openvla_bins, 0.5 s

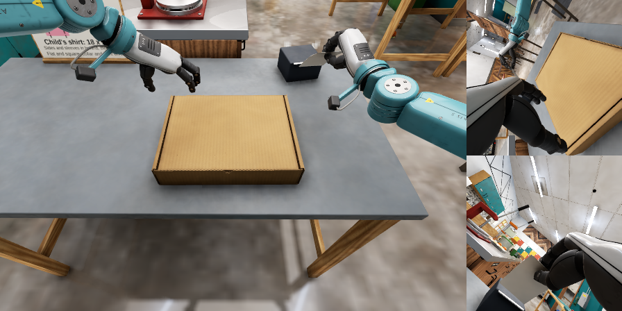R 240 -258 579, -15 -30 94, -10 -94 -31, 0, tips 16 40 123, 22 51 125, 5 51 124. L -144 -161 538, -3 29 96, -100 4 -4, 82, tips 15 0 125, 21 -94 126, 4 -99 125. Base. Head 0 52. Camera 487, 0 -62 -79

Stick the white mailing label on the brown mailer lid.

90 155 107 128 133 135 0 128 128 128 128 128 128 128 128 128 135 128 131 116 129 130 108 128 116 128 128 142 128 128 143 128 128 128 128 128 128
